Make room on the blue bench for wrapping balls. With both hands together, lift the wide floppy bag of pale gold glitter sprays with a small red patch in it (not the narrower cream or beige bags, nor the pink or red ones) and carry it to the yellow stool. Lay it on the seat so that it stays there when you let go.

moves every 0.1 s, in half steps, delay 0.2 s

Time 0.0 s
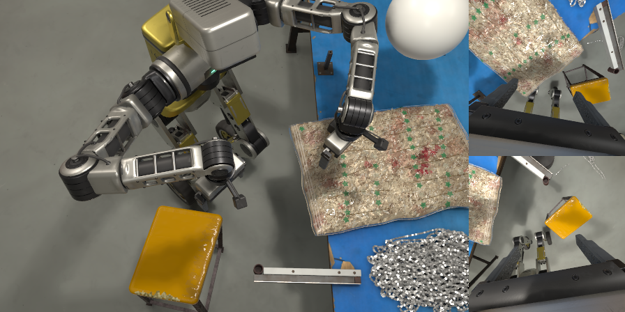C567 R489760337500600500429500430110e419718332 L566772368500600500429500430110e578728438

hold
R500504500 L500504500
R500512500e500512500 L500512500e500512500
R500526500e500526500 L500526500e500526500
R500538500e500538500 L500538500e500538500
R500546500e500544500 L500546500e502544500
R500552500e500546498 L500552500e502548500
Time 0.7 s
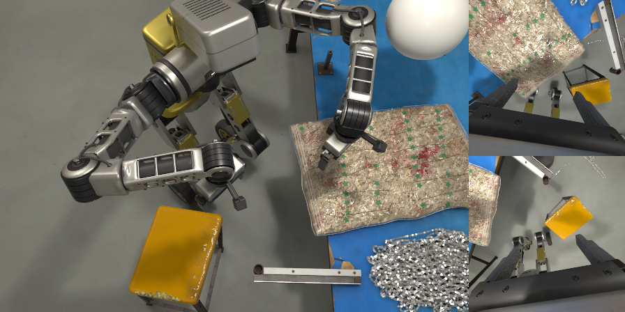C567 R489765337500600500429500430110e419723332 L566778368500600500429500430110e578733438

R500546500e500544498 L500546500e502544500
R500540500e500540500 L500540500e500538500
R500538500e500540500 L500540500e500538500
R500538500e500538500 L500538500e500538500
R500536500e500536502 L500534500e500536500
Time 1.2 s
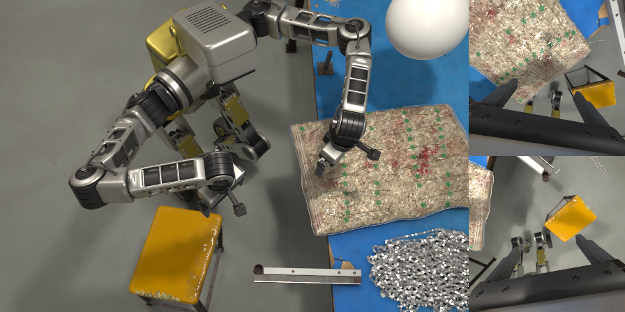C567 R489778337500600500429500430110e418735332 L566790368500600500429500430110e579745439

R500536500e500538502 L500536500e500538500
R500538500e500540500 L500540500e500540500
R500540500e500540500 L500540500e500540500
R500540500e500540500 L500540500e500540500
R500540500e500540500 L500538500e500540500
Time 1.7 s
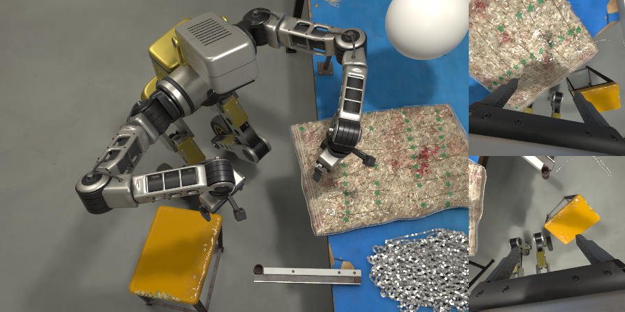C567 R489788337500600500429500430110e418745332 L566801368500600500429500430110e579756439

R500538500e500540500 L500538500e500540500
R500538500e500540500 L500538500e500540500
R500534500e500538502 L500534500e498536500
R500522500e502530502 L500524500e498528500
R500510500 Le498514500
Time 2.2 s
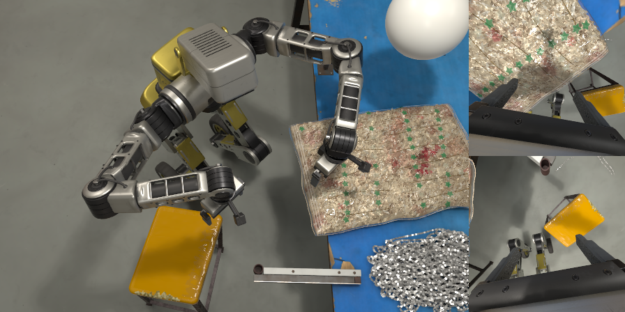C567 R489799337500600500429500430110e418756332 L566811368500600500429500430110e579766439

hold
hold
hold
hold
R502506502504502496500 L504504504494500502500
R506514502508502490500 L508504510488500504500
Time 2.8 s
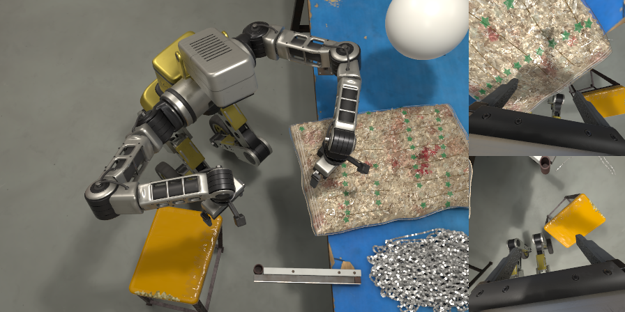C567 R489800337500600500429500430110e419758332 L566812368500600500429500430110e578768438

R510522504510504484500 L512504518482498508500
R514526506514506480500 L516504524476496510500
R522532508518508476500 L521500534472496512500
R528536510520508474500 L525498540470496514500
R532538512520508472500 L527494546470494516500
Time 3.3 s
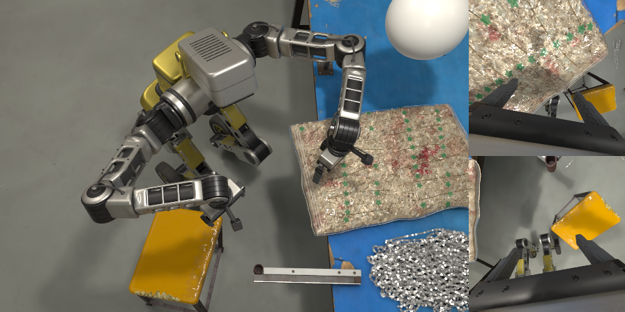C567 R492805338513599509427516433110e413765331 L569813373494599484431484430110e586772454

R536536511522510472500 L531492550470494516500
R540536513522510474500e486526498 L533490555470492516500
R546536515522510474500e492520498 L535488559472492516500
R550534519522512474500 L537484561472490518500
R554534519524512476500 L539484563474488518500
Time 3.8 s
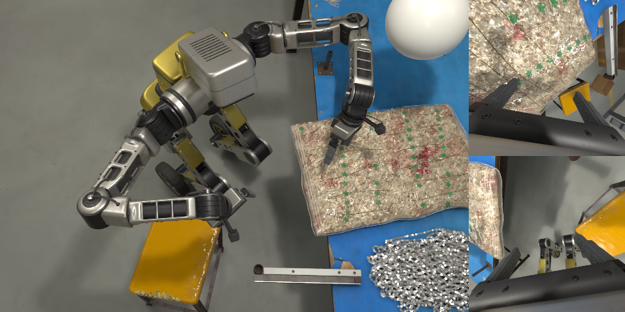C567 R502815342539588526430547446110e409774330 L577811386482588456440455434110e591782483

R558532519524512476500 L543484567476488518500
R560530519524514476500 L547484569476486518500
R562528523522516476500 L551486571478484518500
R564528523522516478500 L555490573480482518500
R564526523524518478500 L561494571480478520500
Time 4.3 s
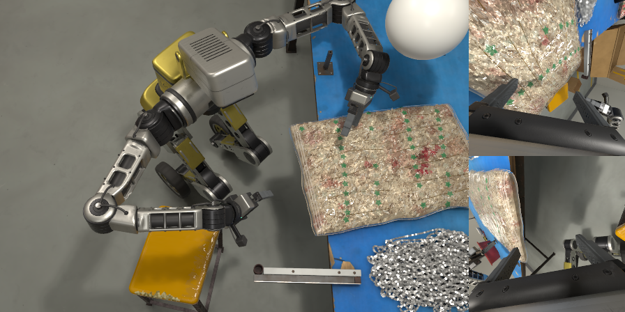C567 R518824347561570538438572467110e413780327 L589806405476571434457431442110e583789510

R566522523524518478500 L567498569480476518500
R566520525522520480500e546516485 L571506565482476516500
R564518523522522482500e550514487 L573514561486474516500
R554512521518520484500 L569520551488474512500
R542508517514516488500 L561522537490478510500
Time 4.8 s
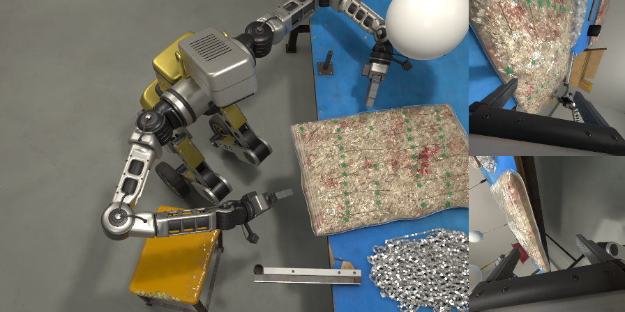C567 R535830354579548538451587494110e424785323 L606806424481553418481416450110e572790526

R530504514510512492500 L546520525494482506500
R520504510508508494500 L532518518498488504500
R510500504504504496500 L516510510498494502500
L506504502
hold
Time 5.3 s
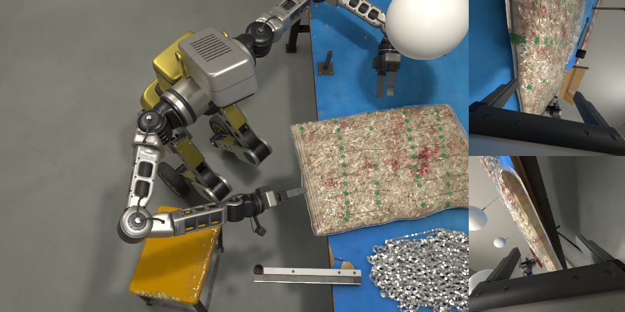C567 R544832358587536533459591510110e431787322 L619811432492547412496412454110e569790528

hold
hold
hold
L498498498
hold
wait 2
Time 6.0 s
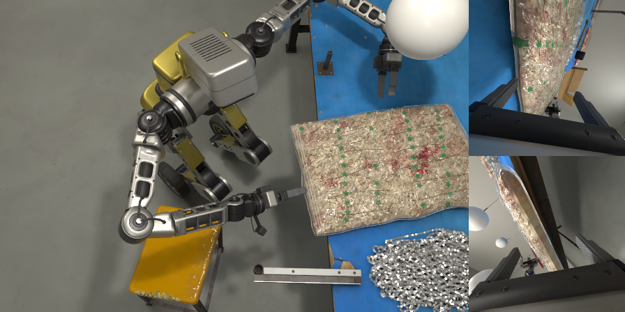C567 R545832358587536532459591510110e431787322 L619811432492546412496411454110e569790528

R520500508 L500502500
R542502517 L500504502500498500500
R562504525 L500510502
R572504527 L498510500
R576504527 L500510496
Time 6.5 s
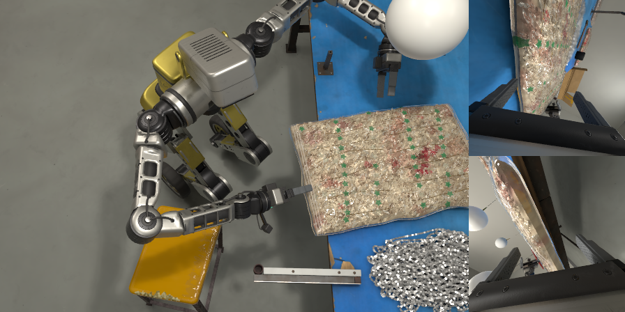C567 R553832361587536533459591510110e442784322 L619812432493546412496411454110e569790528

R572502525500500500460 L500510496
R554502519500500500460 L500512494
R534502513500502500460 L498514494
R516502508500502500490 L498514492
R506504504500500500490 L500516494
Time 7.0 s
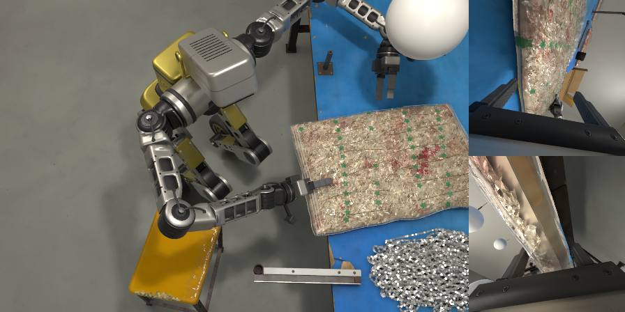C567 R569833367588536532459591510056e460781326 L619815431493546412496411454110e569790528

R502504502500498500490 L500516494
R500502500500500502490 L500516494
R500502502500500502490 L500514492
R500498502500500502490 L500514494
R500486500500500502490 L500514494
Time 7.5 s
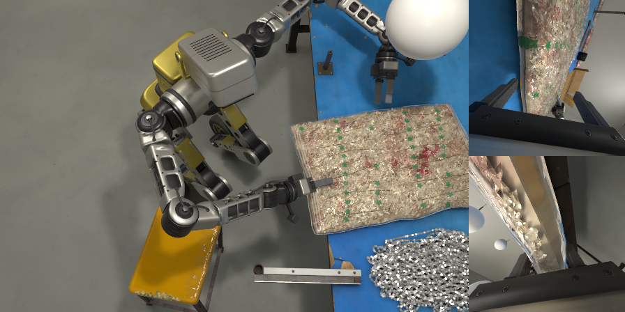C567 R570833367588535532460591510047e461781326 L619819429493546412496411454110e570790527

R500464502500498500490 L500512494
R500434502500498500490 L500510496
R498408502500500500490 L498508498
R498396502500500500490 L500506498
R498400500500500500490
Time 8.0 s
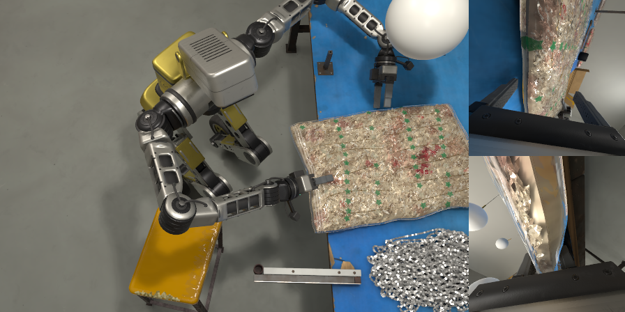C567 R570820367588536532459591510033e459770328 L619822428493546412496411454110e571791526

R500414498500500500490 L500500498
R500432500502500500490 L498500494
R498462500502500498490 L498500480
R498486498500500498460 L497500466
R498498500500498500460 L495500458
